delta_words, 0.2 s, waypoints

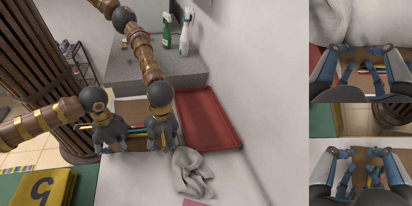R -198 578 293, -1 100 0, 64 1 77, 54, tips 0 -37 179, 37 0 179, 0 37 179, -36 0 179. L 2 577 305, 0 100 0, -64 0 -77, 53, tips 0 37 179, 36 0 179, 0 -36 178, -36 0 179. Base. Camera 1419, -4 74 68, 100 5 0

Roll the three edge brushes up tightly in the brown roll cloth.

R down 2 open 1t500500500i500500500m500500500r500500500 L down 2 away 1t500500500i500500500m500500500r500500500 B500500500
